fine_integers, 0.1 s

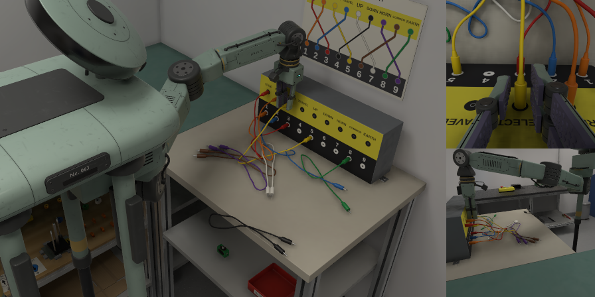R 875 85 146, 5 0 -100, 0 100 0, 21. Base. Camera -312 -833 997, 57 58 -58, 73 -68 3
87504,8508,14625,44,30919,62,2136,0,0,0

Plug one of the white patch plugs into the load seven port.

86242,8087,16307,177,30918,57,2139,18,1,-1
